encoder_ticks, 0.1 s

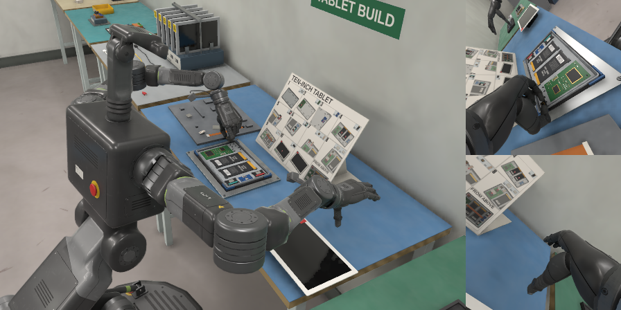R joints 52 108 -53 121 -138 25 -121, 475 -480 105, 41 -8 -91, 91 -4 42, 96, tips 15 -12 123, 21 106 124, 4 106 125, -13 107 122, -28 104 102. L joints 98 41 -89 92 113 -64 -57, 514 106 38, 11 3 -99, 18 98 5, 3, tips 17 -33 106, 19 -58 108, 6 -45 64, -10 -42 57, -22 -41 52. Torso joints 176. Base. Camera -371 -975 878, 54 64 -55, 77 -64 1
2636,3273,1443,3425,477,2331,672,96,15,-12,123,21,106,124,4,106,125,-13,107,122,-28,104,102,3165,2516,1036,3095,3336,1314,1401,3,17,-33,106,19,-58,108,6,-45,64,-10,-42,57,-22,-41,52,176,0,0,2048

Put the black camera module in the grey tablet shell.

2638,3272,1440,3425,473,2331,675,96,15,-12,123,21,106,124,4,106,125,-13,107,122,-28,104,102,3187,2433,995,3031,3316,1284,1430,0,18,-37,104,19,-53,106,6,-45,64,-10,-41,58,-22,-41,52,177,0,0,2048
